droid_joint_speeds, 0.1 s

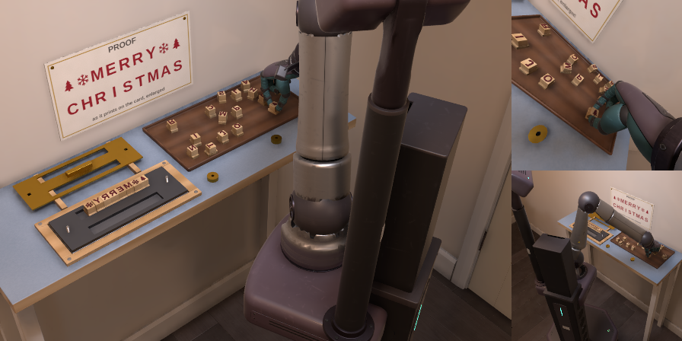R joints 59 19 -10 111 55 39 -92, 319 -375 36, 0 0 -100, 95 -30 0, 4, tips 15 33 124, 16 61 125, 7 44 66, -10 41 58, -21 40 52. Torso joints 566. Base. Camera -205 874 1013, 31 -68 -66, -90 -43 2

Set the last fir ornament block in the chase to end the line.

[-0.34, -0.45, -0.01, 0.22, -0.34, -0.14, 0.64, 1.00, 0.000, 0.000, 0.000, 0.000, 0.000, 0.000, 0.000, 0.000, -0.010, -0.010, 0.007, -0.004, 0.000, 0.000, 0.000, 0.000, 0.000, 0.000, 0.00]
